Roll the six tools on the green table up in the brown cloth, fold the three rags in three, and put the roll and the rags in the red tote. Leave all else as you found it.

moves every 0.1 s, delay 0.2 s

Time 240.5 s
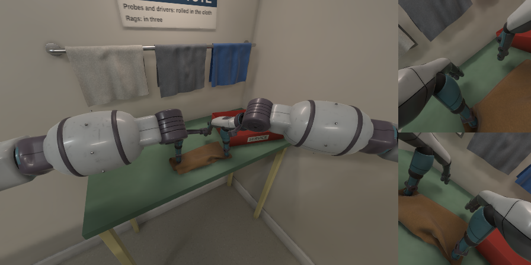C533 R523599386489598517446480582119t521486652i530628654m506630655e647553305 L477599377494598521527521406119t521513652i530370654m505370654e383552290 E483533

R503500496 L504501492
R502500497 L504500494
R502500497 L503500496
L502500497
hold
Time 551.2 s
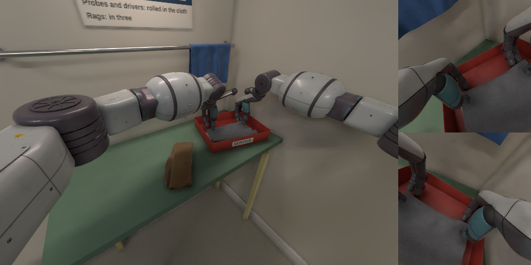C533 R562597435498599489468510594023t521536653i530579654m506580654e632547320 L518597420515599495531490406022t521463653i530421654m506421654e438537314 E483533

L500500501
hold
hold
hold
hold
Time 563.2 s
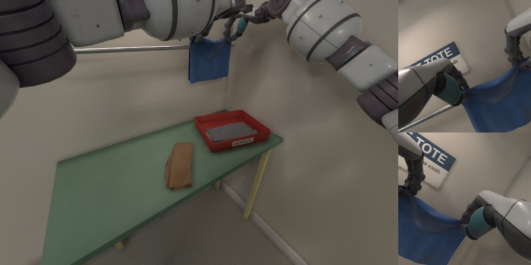C533 R539499462462579549456438565003t522548651i530568654m506574654e614527331 L499500436476578557544562435001t522450651i530430654m506427654e444495306 E483533

R496496505498501499500 L497497506499500499500
R496499506499501498500 L496498506499500499500
R496499506499500498500 L495499506499500499500
R496500505 L496501507499500499500
R497501505499500499500 L496501507499500499500
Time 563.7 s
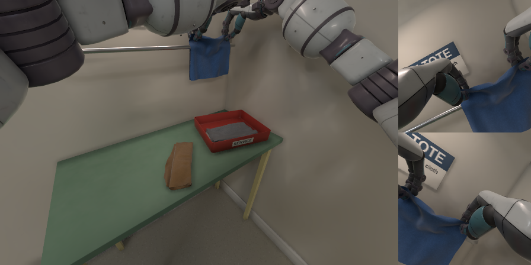C533 R537498465464581547455441567003t522548651i530568654m506574654e608524333 L497498439477580555545559433001t522450651i530430654m506427654e446496307 E483533

R497502504 L497502505
R498501504 L497502503
R499502502 L498503502
R499503501 L499503502500500499500
R500504501 L500504501
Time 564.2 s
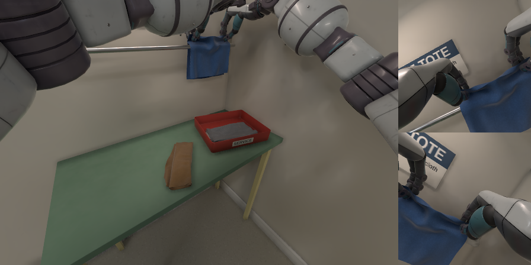C533 R535499468465582546454442568003t522548651i530568654m506574654e605523335 L496499441478581554545558432001t522450651i530430654m506427654e447497307 E483533

R500503501499500500500e501496499 L500504501
R500503501e501496499 L500503501
R500501500e501499499 L499502500
R500502500
hold
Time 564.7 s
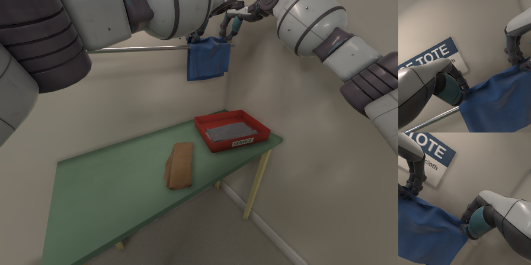C533 R535500468465582545454443568003t522548651i530568654m506574654e606523335 L495501442479581554546557432001t522450651i530430654m506427654e446498308 E483533

L500500500499500500500
hold
L501500500
hold
hold
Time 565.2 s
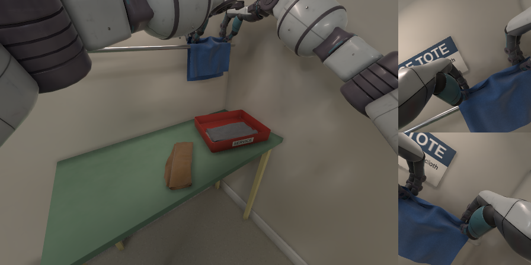C533 R535500468465582545454443568003t522548651i530568654m506574654e606523334 L495501442479582554546557432001t522450651i530430654m506427654e447498308 E483533

hold
hold
R500501500
L500501500
R500501500
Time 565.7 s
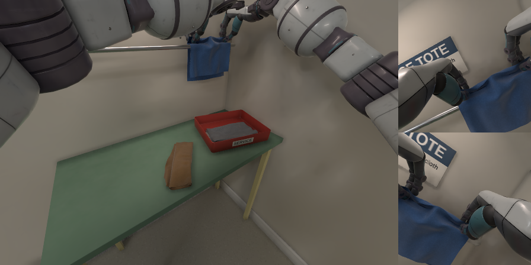C533 R535500468465582545454443568003t522548651i530568654m506574654e606523334 L496501442479582554546557432001t522450651i530430654m506427654e447498308 E483533

R500502500 L500502500e498497498
Rt500501500
Rt500498501i500500499 Lt500501500i500499500
R500502501t499495501i500504500m500501500 Lt499506501i500497500m500499500
Rt499492502i500507500 Lt499509502i500495501m500497501
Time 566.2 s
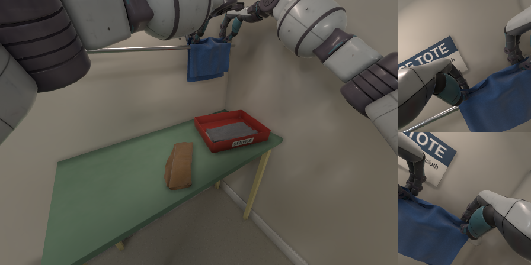C533 R535501468465582545454443568002t522548651i530568654m506574654e606523334 L495502442479582554546557432001t522450651i530430654m506427654e446497307 E483533

Rt499491502i500507501 Lt499509502
Rt499490503i500504501 Lt499510502
R500502501t499489503 Lt499511502
R500502501t499488503 L501502501t499511502
R499502502t499486503m500501501 L501502502t499512502i500499500
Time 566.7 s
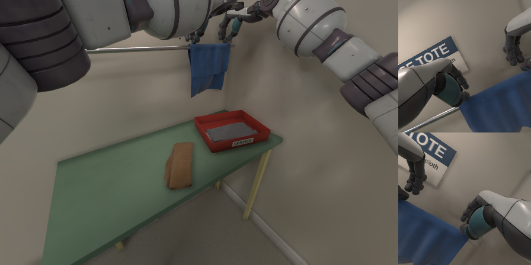C533 R535501468465582545454443568009t522547652i530576655m506575654e606523335 L495501442479582554546557432009t522454652i530425655m506424655e447497307 E483533

R499502502t500486503 L500502502t498513503
R499502503t500485502i500501500m500501500 L500502502t498514503i500498500m500498500
R500502503t500482502i500503500m500503500 L500501502t498517502i500497500m500497500
R499502503t500482502 L500502503t498517502
R499502503t500483502 L500502503t498517502
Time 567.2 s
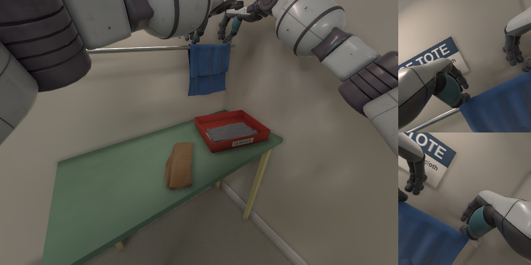C533 R534500469465582545454443568014t521542653i530577655m506576654e604523335 L495501443479582554546557432015t522458653i530423655m506423655e447497308 E483533

Rt500484502 L501503502
R500504502t500485502 L501503502t498514501
R500504502 L501503502t498514501
hold
hold
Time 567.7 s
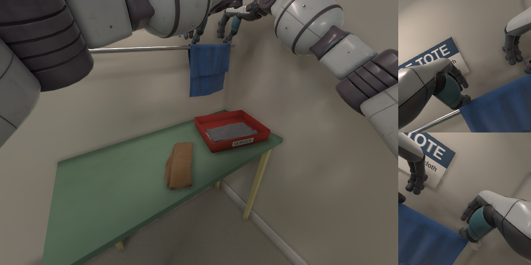C533 R534499470465582545454443568022t521537653i530579655m506579655e603522336 L494500444479582554546557432022t522463653i530421655m506421655e448497308 E483533

hold
Lt498511502
Rt500488502
hold
Rt500489502 Lt498510502
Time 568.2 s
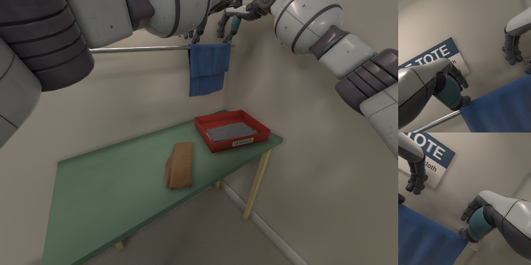C533 R534499470465582545454443568023t521535653i530579655m506579655e603522336 L494500444479581554546557432023t521465653i530421655m506421655e448497308 E483533

hold
hold
Rt500489501
hold
Rt500490501 Lt498510502
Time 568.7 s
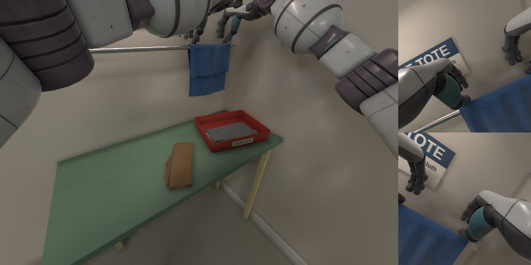C533 R534499470465582545454443568023t521536654i530579655m506579655e603522336 L494500444479582554546557432023t521464654i530421655m506421655e448497308 E483533

hold
Lt498509501
hold
R501504502t500491502
R501503501 Lt499509501
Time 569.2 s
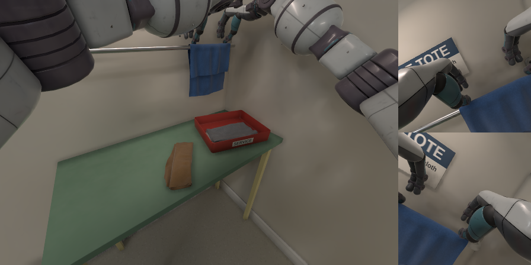C533 R534499470465582545454443568023t521536653i530579655m506579655e603522336 L494500444479582554546557432022t521464654i530421655m506421655e448497308 E483533

R501501501500500500500
R502499500m500501500
R502497499501500500500t500488501i500504500m500504500 Lt499509501
R502495498501500501500t500485500i500508500m500507500
R503495496501500501500t500483499i500510500m500510500
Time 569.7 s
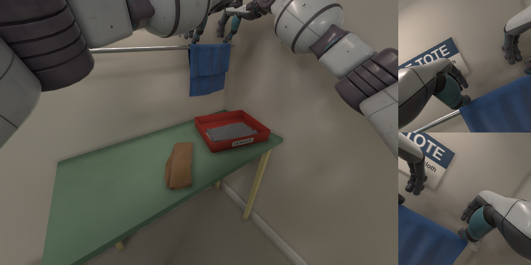C533 R534498470465582545454443568025t522534654i530579655m506579655e603522336 L494500444479582554546557432022t521464654i530421655m506421655e448497308 E483533

R505496494t499485499i500508500m500508500
R507497492501500501500t500497499
R508499489501500501500t500507500
R509501488501500501500t500509500 Lt499508501
R509501487501500501500t500507500
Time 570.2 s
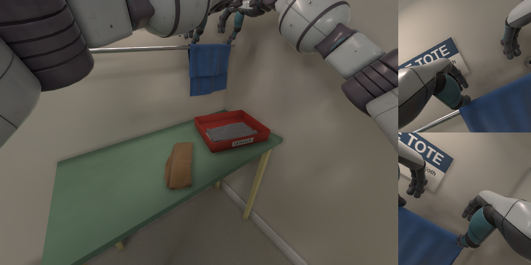C533 R536495466464580547455441567054t521516653i530591655m506591655e609523333 L494500444479582554546557432022t521464653i530421655m506421655e448497307 E483533

R508502489501500501500
R507504492502499501500 Lt500508501
R504508495
R503511498501500501500
R501511500501500502500
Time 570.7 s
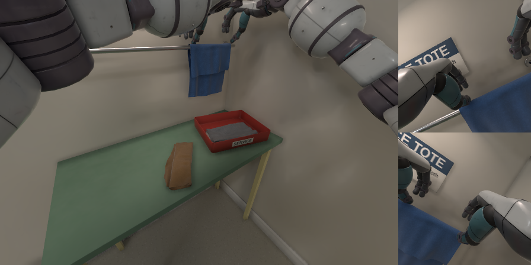C533 R540496460463578550456438565046t522524653i530591655m506591655e617527330 L494500444479582554546557432022t521464653i530421655m506421655e448497308 E483533

R500512501
R499512503
R498510504501500500500
R497509504
R496509505t500501500i500499500m500499500e499502500 Lt500507501
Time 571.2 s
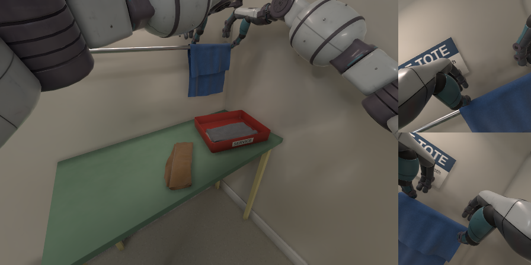C533 R540501461461577551457436564046t522524653i530591655m506591655e618531329 L494500444479582554546557432022t521464653i530421655m506421655e448497308 E483533

R496508506t500504500i500495500m500495500e497499502
R496507505t500505500i500494500m500494500
R497507504t500505500i500494500m500494500
R498506504t500505500i500494500m500494500
Rt500505500i500494500m500494500
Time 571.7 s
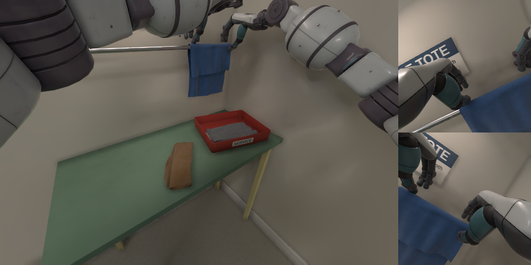C533 R538505463461577551457436564037t522528654i530586655m506586655e617531330 L494500444479582554546557432022t521464653i530421655m506421655e448497307 E483533

R500501502t500505500i500494500m500494500 Lt500507502
R500501501t500505500i500494500m500494500
Rt500505500i500494500m500494500
Rt499506499i500493499m500493499
Rt499506500i500492499m500497499
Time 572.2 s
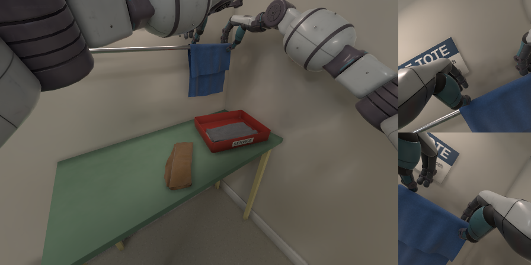C533 R538506464461577551457436564022t522536654i530578655m506578656e617532330 L494499444479582554546557432022t521464654i530421655m506421655e448497308 E483533

Rt500505500i500497499 Lt500507501
Rt500505500
Rt500507500
R501502501t500504499i500495499m500496499
R501501500t501508498i499491498m500494498
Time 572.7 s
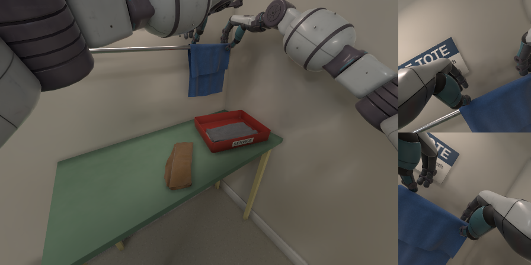C533 R538506464461577551457436563017t521541654i530578656m506578656e617532330 L494500444479582554546557432022t521463654i530421655m506421655e448497308 E483533

Rt501510496i499489497m500493497
R502500500t501510497
R503499499 Lt500507500
R503498498
R503498498
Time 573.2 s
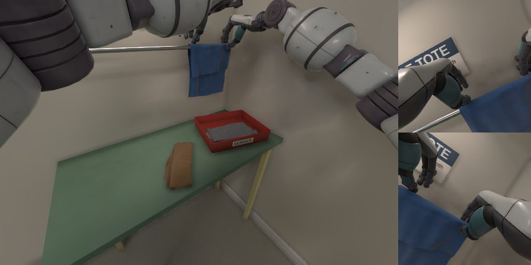C533 R538506463461577551457436564016t521541654i530577656m505577655e617531330 L494500444479582554546557432022t522463653i530421655m506421655e448497307 E483533

R503498498
R502500499 Lt499507501
R502501499
R502500499 Lt499507502
R502499499
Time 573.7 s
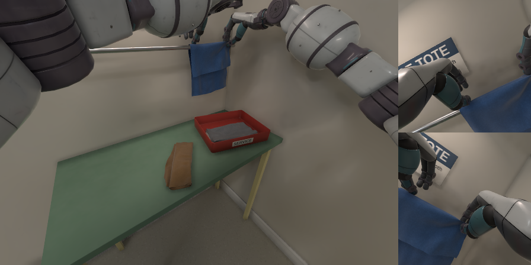C533 R539504462461577551457436563002t522549652i529570654m505573654e618531329 L494500444479582554546557432022t521464653i530421655m506421655e448497308 E483533

R501498499
R501498499
R502498499
R502498499 Lt499506501
R501498499
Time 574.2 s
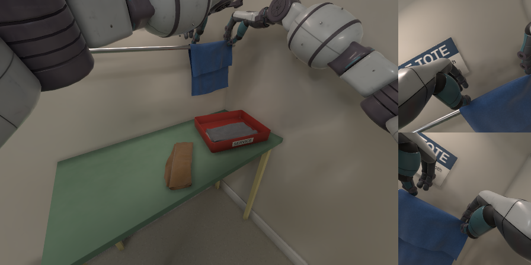C533 R540503461461577551457436564001t522549652i529569654m506572653e619531329 L494499444479582554546557432022t521463653i530421655m506421655e448497307 E483533

hold
R501500500
hold
Lt500506501
hold
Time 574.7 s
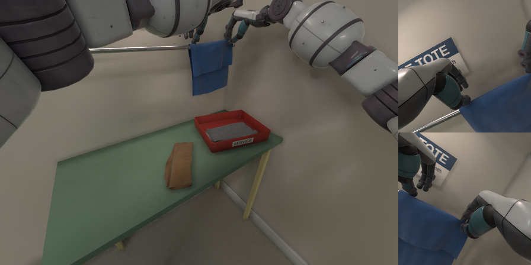C533 R540502461461577551457436564001t522549652i529569654m506572653e619530329 L494500444479582554546557432022t521463653i530421655m506421655e448497307 E483533

hold
hold
hold
R500501501
hold
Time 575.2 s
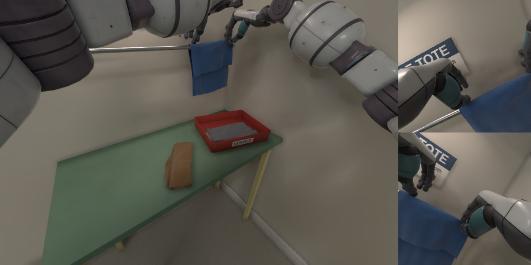C533 R540502461461577551457436564001t522549652i529569654m506572653e619530329 L494500444479582554546557432022t521463653i530421655m506421655e448497307 E483533

hold
hold
hold
hold
hold
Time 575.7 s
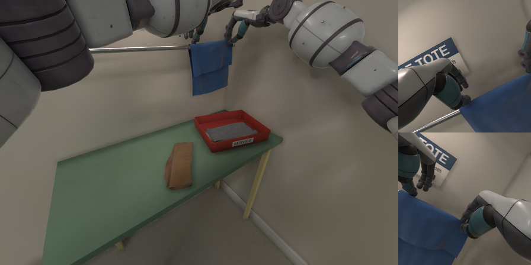C533 R540502461461577551457436564001t522549652i529569654m506572653e619530329 L494500444479582554546557432022t521463653i530421655m506421655e448497307 E483533

hold
hold
hold
hold
L501502500
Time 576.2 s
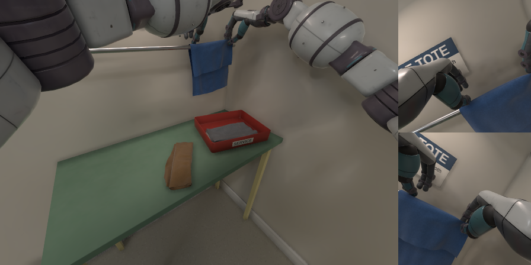C533 R540502461461577551457436564001t522549652i529569654m506572653e619530329 L494500444479582554546557432022t521463653i530421655m506421655e448497307 E483533

L501501500
L501499500501500501500
L502496499t500508501i500498500m500498500
L502494497t500511501i500495500m500494500
L503493496501500501500t500514500i500492500m500491500
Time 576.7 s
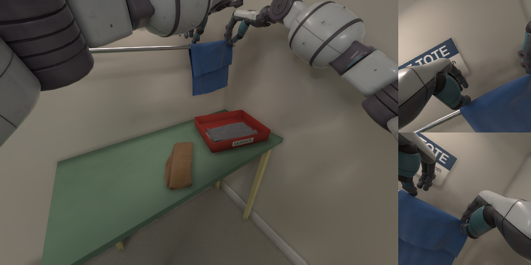C533 R540502461461577551457436564001t522549652i529569654m506572653e619530329 L495499443478581554546558432025t521466654i530421655m506421655e448497307 E483533

L503494494502500501500t500516500i500490500m500490500
L505495492502500501500t500512499
L507497490503500502500t500499499
L509499488503500503500t500493500
L509500487503500503500t500493500e494494497
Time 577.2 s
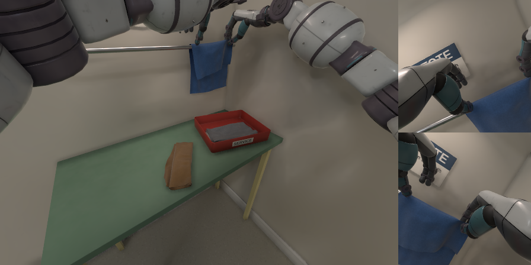C533 R540502461461577551457436564001t522549652i529569654m506572653e619530329 L497496440477579557544561434053t521483653i530409655m506409655e446495306 E483533

L509501487503500502500t500496500
L507503488503500502500
L505507491503500502500
L503509495502500502500
L501511497502500501500
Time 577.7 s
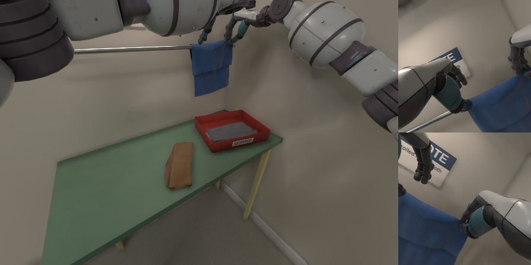C533 R540502461461577551457436564001t522549652i529569654m506572653e619530329 L501497434473574562541567438046t522476653i530409655m506409655e442493306 E483533

L499511498
L498511500501500501500
L499510502
L499510504
L498508505
